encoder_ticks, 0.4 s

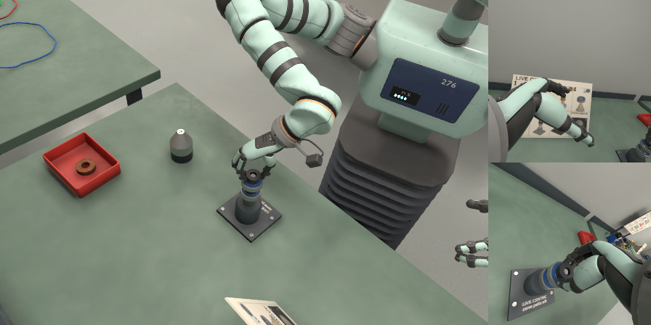R joints 114 69 -100 117 119 -118 171, 485 -259 155, 0 1 -100, 46 -89 -1, 24, tips 11 21 104, 20 58 105, 5 58 105. L joints 70 52 -18 102 101 -76 90, 563 95 349, 0 -84 -55, -100 5 -8, 81, tips 13 10 103, 18 -89 104, 3 -89 105. Torso joints 223. Base. Camera 993 -79 806, -61 -25 -75, -46 88 8
3348,2835,911,3380,3400,702,3995,24,11,21,104,20,58,105,5,58,105,2842,2645,1843,3206,3192,1178,3077,81,13,10,103,18,-89,104,3,-89,105,223,0,0,2048

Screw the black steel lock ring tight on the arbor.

3636,2631,490,3260,3571,974,4015,9,17,39,99,19,47,103,5,49,101,2842,2643,1842,3204,3192,1178,3075,81,13,10,103,18,-89,104,3,-89,105,223,0,0,2048
